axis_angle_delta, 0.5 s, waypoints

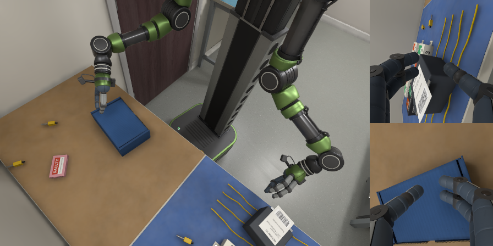R 624 -145 930, 44 23 -87, -21 -91 -35, 21, tips 0 -20 145, 12 19 147, -12 19 147. L 300 537 897, 95 -13 -29, -31 -22 -93, 34, tips 0 26 145, 12 -25 147, -12 -25 147. Base. Camera 706 397 1620, -39 -34 -85, -76 64 10

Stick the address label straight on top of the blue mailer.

right position: 0.0 0.0 0.0; gripper: 2.1; thumb: 0.0 0.1 0.0; index: 0.0 0.1 0.0; middle: 0.0 0.0 0.0
left position: -3.3 9.4 -0.6; rotation: 0.87 -0.50 0.04 15.2; gripper: 3.4; thumb: 0.0 0.0 0.0; index: 0.0 0.0 0.0; middle: 0.0 0.0 0.0
base: 0.0 0.0 0.0
